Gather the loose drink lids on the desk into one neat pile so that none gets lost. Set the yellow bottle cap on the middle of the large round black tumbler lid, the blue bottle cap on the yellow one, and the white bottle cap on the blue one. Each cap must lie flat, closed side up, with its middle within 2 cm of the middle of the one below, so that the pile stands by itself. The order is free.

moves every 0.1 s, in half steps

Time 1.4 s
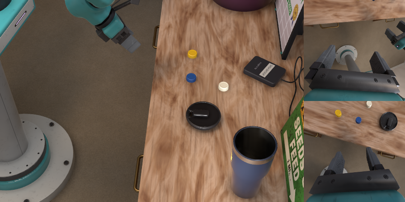C548 R485734512560580505533482407060 L478709575518591463464471411094

R593526559516502497500
R593530558515502495500
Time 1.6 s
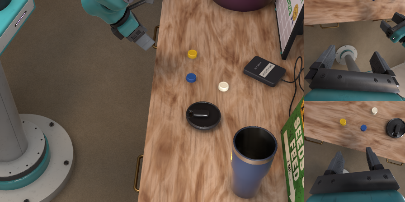C548 R495737519560579509532487406060 L478709575518591463465471411094

R593532558513500496500
R593534558514500498500
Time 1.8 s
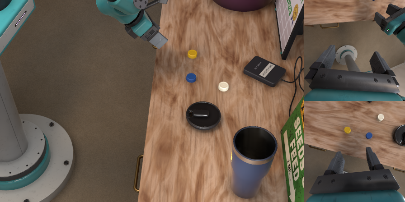C548 R502740524561578512532490406060 L478709575518591463465471411094

R592538556516502497500
R585542547513502496500
